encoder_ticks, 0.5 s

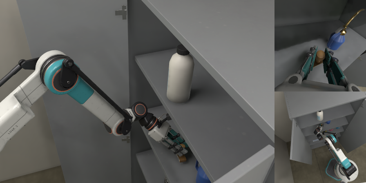R joints 26 64 149 -51 65 71, 659 -497 77, 8 -81 -58, -100 -9 0, 27. Torso joints 470. Camera -158 -683 1050, 70 34 -63, 44 -90 0
2340,2775,3743,1471,2787,2857,27,470

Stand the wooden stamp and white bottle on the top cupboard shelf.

2340,2769,3740,1470,2787,2857,14,470
